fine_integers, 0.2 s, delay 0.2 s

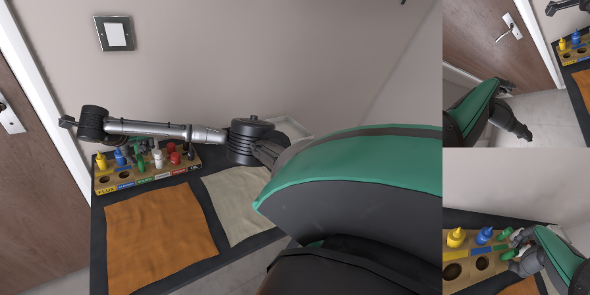R 568 -279 89, -2 -7 -100, 43 -90 5, 29, tips 15 25 124, 24 69 125, 6 69 125, -10 41 66, -22 40 59. L 461 64 192, 0 0 -100, -100 0 0, 96, tips 15 12 123, 21 -106 124, 4 -106 125, -13 -107 122, -28 -104 102. Base. Head -50 35. Camera 104 -68 523, 45 -63 -63, -76 -64 8
56836,-27917,8876,30037,6736,-562,2881,1548,2522,12389,2391,6885,12518,619,6923,12534,-997,4086,6567,-2162,3975,5917,46122,6398,19202,22217,-22198,-13,9600,1513,1200,12309,2107,-10569,12422,401,-10623,12529,-1251,-10688,12155,-2812,-10440,10220,0,0,0,-8778,6182

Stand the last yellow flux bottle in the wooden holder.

56588,-28404,14571,30038,6738,-554,2859,1572,2505,12401,2388,6892,12516,616,6931,12531,-998,4044,6599,-2095,3929,5973,46132,6377,19187,22219,-22199,-9,9600,1513,1200,12309,2107,-10569,12422,401,-10623,12529,-1251,-10688,12155,-2812,-10440,10220,0,0,0,-8768,6181
